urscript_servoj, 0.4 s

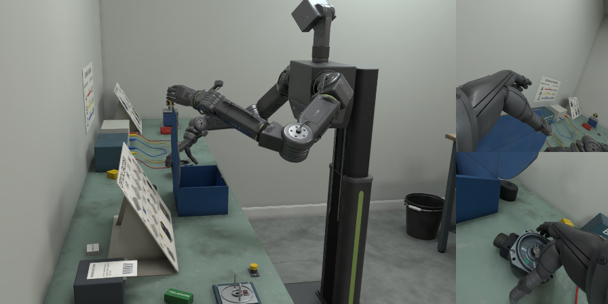R joints 25 41 -31 86 63 -52 0, 555 -232 53, -7 29 -96, 95 32 3, 81, tips 13 -26 94, 18 104 95, 3 104 96, -10 105 92, -24 101 75. L joints 52 44 -43 100 111 -28 19, 573 64 404, -4 -96 -29, -90 16 -41, 81, tips 13 10 103, 18 -89 104, 3 -89 105, -11 -90 102, -24 -88 86. Torso joints 780. Base. Camera 718 1725 655, -17 -95 -26, -98 18 2
servoj([0.4361, 0.7210, -0.5327, 1.5015, 1.1079, -0.9008, 0.0079]) # right
rq_move(0) # right
set_thumb([0.013, -0.026, 0.094]) # right
set_index([0.018, 0.104, 0.095]) # right
set_middle([0.003, 0.104, 0.096]) # right
set_ring([-0.010, 0.105, 0.092]) # right
set_little([-0.024, 0.101, 0.075]) # right
servoj([0.9092, 0.7692, -0.7477, 1.7501, 1.9307, -0.4805, 0.3281]) # left
rq_move(0) # left
set_thumb([0.013, 0.010, 0.103]) # left
set_index([0.018, -0.089, 0.104]) # left
set_middle([0.003, -0.089, 0.105]) # left
set_ring([-0.011, -0.090, 0.102]) # left
set_little([-0.024, -0.088, 0.086]) # left
set_torso([0.780])
set_base([0.000, 0.000, 0.0000])

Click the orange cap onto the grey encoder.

servoj([0.4312, 0.7138, -0.5355, 1.4876, 1.1067, -0.8888, -0.0041]) # right
set_thumb([0.013, -0.024, 0.096]) # right
set_index([0.018, 0.102, 0.097]) # right
set_middle([0.003, 0.102, 0.098]) # right
set_ring([-0.010, 0.103, 0.094]) # right
set_little([-0.024, 0.099, 0.077]) # right
set_base([0.000, 0.000, -0.0002])
